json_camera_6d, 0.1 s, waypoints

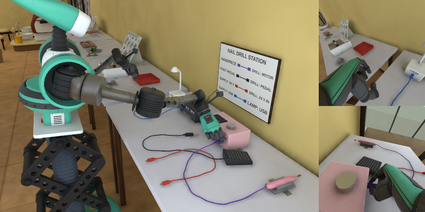R 278 152 1208, 40 79 47, 16 44 -88, 1, tips 7 36 122, 16 59 126, 6 45 63, -10 43 56, -22 42 51. L -133 -175 1642, 44 82 36, -5 43 -90, 16, tips 17 -25 106, 17 -69 107, 6 -43 74, -10 -40 66, -22 -39 60. Base. Camera 686, -1 -91 -41
{"right": {"position": [0.278, 0.152, 1.208], "rotation": [0.903, -0.426, -0.055, 0.155, 0.444, -0.882], "gripper": 0.001, "thumb": [0.007, 0.036, 0.122], "index": [0.016, 0.059, 0.126], "middle": [0.006, 0.045, 0.063], "ring": [-0.010, 0.043, 0.056], "little": [-0.022, 0.042, 0.051]}, "left": {"position": [-0.133, -0.175, 1.642], "rotation": [0.898, -0.375, -0.231, -0.053, 0.428, -0.902], "gripper": 0.016, "thumb": [0.017, -0.025, 0.106], "index": [0.017, -0.069, 0.107], "middle": [0.006, -0.043, 0.074], "ring": [-0.010, -0.040, 0.066], "little": [-0.022, -0.039, 0.060]}, "base": [0.000, 0.000, 0.000]}

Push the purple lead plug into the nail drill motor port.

{"right": {"position": [0.277, 0.150, 1.208], "rotation": [0.895, -0.445, -0.019, 0.203, 0.445, -0.872], "gripper": 0.004, "thumb": [0.007, 0.033, 0.122], "index": [0.015, 0.061, 0.126], "middle": [0.006, 0.045, 0.063], "ring": [-0.010, 0.043, 0.056], "little": [-0.021, 0.041, 0.052]}, "left": {"position": [-0.132, -0.175, 1.642], "rotation": [0.900, -0.377, -0.218, -0.040, 0.426, -0.904], "gripper": 0.017, "thumb": [0.016, -0.024, 0.107], "index": [0.017, -0.069, 0.107], "middle": [0.006, -0.043, 0.074], "ring": [-0.010, -0.040, 0.065], "little": [-0.021, -0.039, 0.059]}, "base": [0.000, 0.000, 0.000]}
